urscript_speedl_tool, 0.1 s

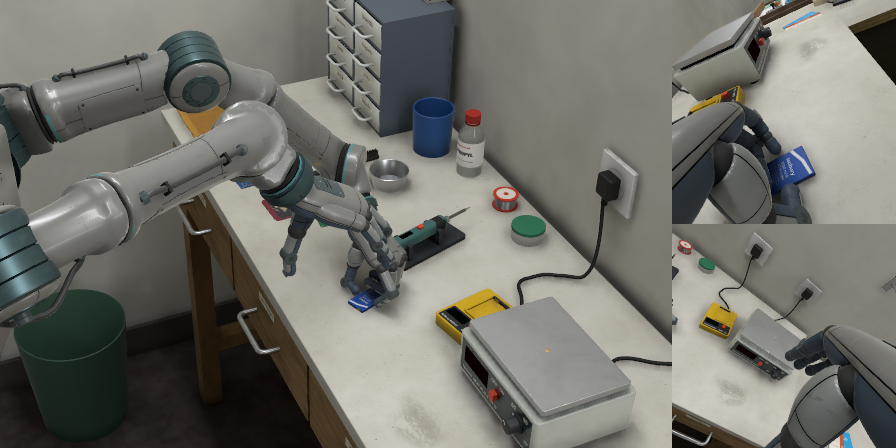R -2 828 1080, 0 100 0, 95 0 31, 93, tips 15 -10 122, 21 103 119, 4 105 123, -13 105 119, -28 101 98. L 47 1149 1379, -13 97 -22, -69 7 72, 17, tips 17 -22 105, 17 -73 105, 7 -37 86, -9 -31 79, -18 -32 70. Camera 1148, 0 58 81, 100 0 0

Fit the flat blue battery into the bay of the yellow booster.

speedl(in_tool([-0.001, 0.000, 0.000, 0.00, 0.00, 0.00]), a=5) # right
rq_move(0) # right
set_thumb([0.000, 0.000, 0.000]) # right
set_index([0.000, 0.000, 0.000]) # right
set_middle([0.000, 0.000, 0.000]) # right
set_ring([0.000, 0.000, 0.000]) # right
set_little([0.000, 0.000, 0.000]) # right
speedl(in_tool([0.000, -0.001, 0.000, 0.00, 0.00, 0.00]), a=5) # left
rq_move(222) # left
set_thumb([0.003, -0.024, -0.007]) # left
set_index([-0.002, 0.035, 0.000]) # left
set_middle([0.000, 0.000, 0.000]) # left
set_ring([0.000, 0.000, 0.000]) # left
set_little([0.000, 0.000, 0.000]) # left
